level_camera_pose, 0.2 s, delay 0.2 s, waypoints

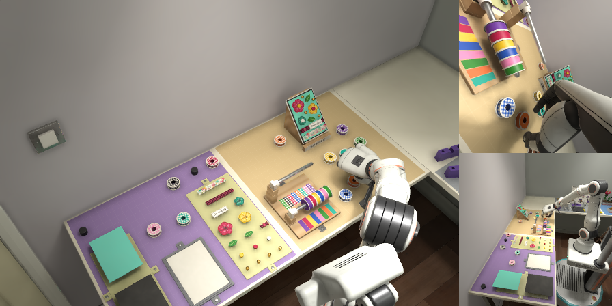R 447 1295 979, 35 87 35, -71 0 70, 32, tips 21 29 176, 22 104 178, 9 62 105, -14 57 94, -30 56 84. Base. Camera 2147, 0 77 64, 100 0 0
R612824495535587535429500570032t500500500i500500500m500500500r500500500l500500500 B500500500

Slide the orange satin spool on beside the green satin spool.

R611831494535587535429500570026t500504500i500495500
